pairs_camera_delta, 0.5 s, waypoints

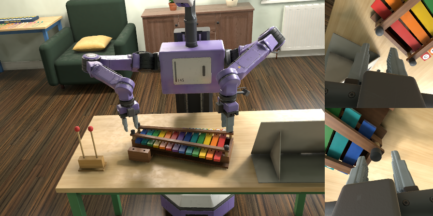R -150 90 1515, 8 88 47, -90 27 -34, 41. L 268 76 1308, 8 88 47, -26 -44 86, 32. Base. Camera 913, -8 -87 -48

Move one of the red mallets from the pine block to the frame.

R: position x=-117 y=-57 z=-65 rotation rx=-0.5 ry=-6.7 rz=-3.4 | L: position x=+0 y=+0 z=+0 rotation rx=+0.3 ry=+0.5 rz=+0.1 | base forward=+0 left=+0 turn_left=+0.0
